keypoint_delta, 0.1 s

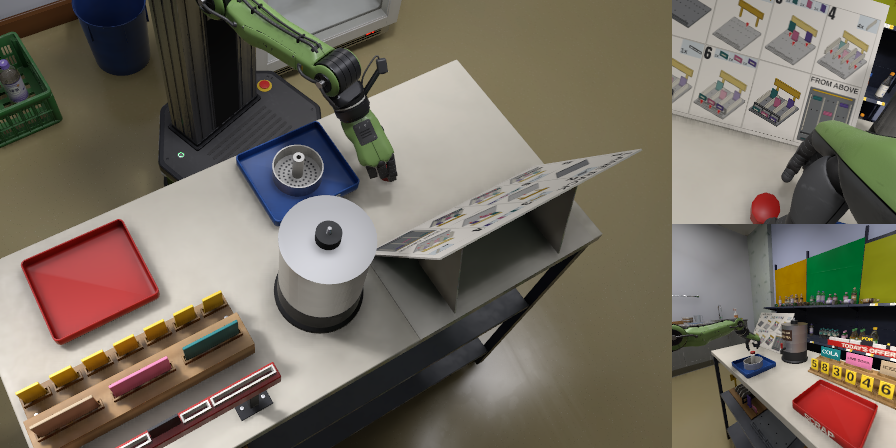R 199 1148 751, 30 95 9, 36 -2 -93, 26, tips 15 18 124, 15 75 125, 7 43 74, -10 40 66. Base. Camera 2058, 8 88 47, 100 -9 0

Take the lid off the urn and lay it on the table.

R490463497508504470511491473t500500500i500500500m500500500r500500500
